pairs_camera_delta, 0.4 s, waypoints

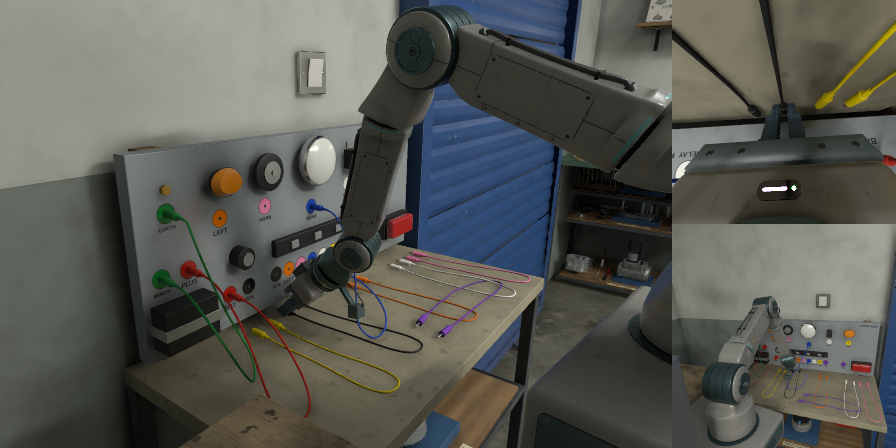R -95 167 971, -59 57 57, -55 23 -80, 10. Base. Camera 453, 0 -96 -29

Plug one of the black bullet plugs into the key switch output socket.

position x=+23 y=-22 z=-26 grip=-10 | base forward=+0 left=+0 turn_left=+0.0
